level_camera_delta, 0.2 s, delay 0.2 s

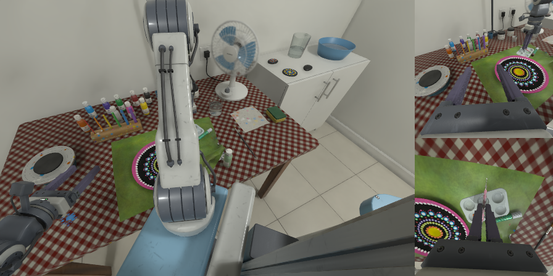R -91 588 559, 0 100 0, 92 0 39, 7. L -369 441 246, 1 36 93, 100 0 -1, 60. Camera 631, 0 76 64, 100 0 0

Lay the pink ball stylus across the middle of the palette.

R501514500500500500519 L500500500
